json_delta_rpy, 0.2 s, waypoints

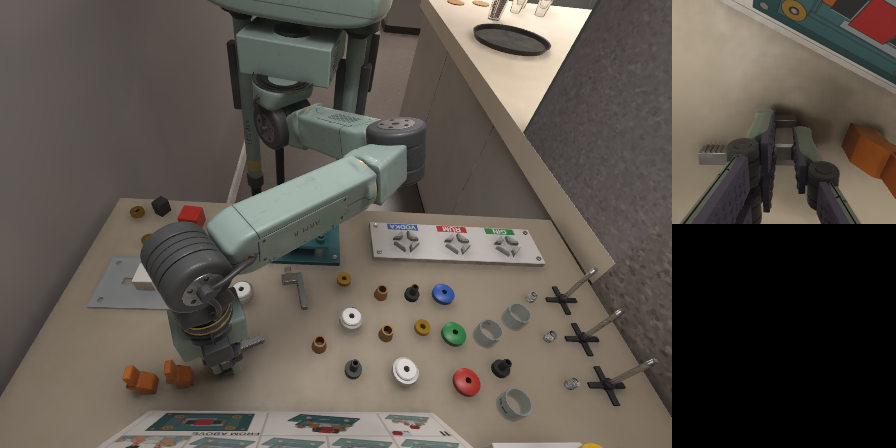R 753 60 33, 0 0 -100, 61 -79 0, 12. Base. Camera 929 219 571, -68 -6 -73, -19 98 9

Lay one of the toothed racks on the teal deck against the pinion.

{"arm": {"position": {"x": -1.4, "y": 0.1, "z": 19.0}, "grip": 0.06}, "base": {"forward": -0.1, "left": 0.0, "turn_left": 0.0}}
